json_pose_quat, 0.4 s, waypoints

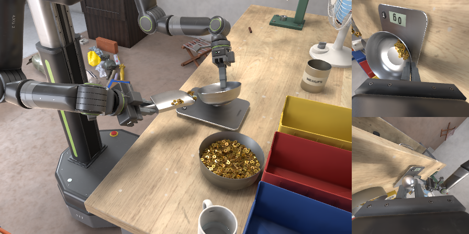R 425 -203 104, 27 77 -57, -66 58 47, 17. L 563 79 56, 35 -56 -75, -2 80 -60, 3. Camera 796 -787 644, -34 69 -64, 90 44 0
{"right": {"position": [0.425, -0.203, 0.104], "rotation": [0.279, -0.269, 0.845, 0.369], "gripper": 0.017}, "left": {"position": [0.563, 0.079, 0.056], "rotation": [0.168, -0.064, 0.933, -0.310], "gripper": 0.003}}

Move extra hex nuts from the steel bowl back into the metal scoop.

{"right": {"rotation": [0.280, -0.269, 0.844, 0.369], "gripper": 0.000}, "left": {"position": [0.573, 0.076, 0.063], "rotation": [0.093, -0.076, 0.960, -0.252], "gripper": 0.000}}
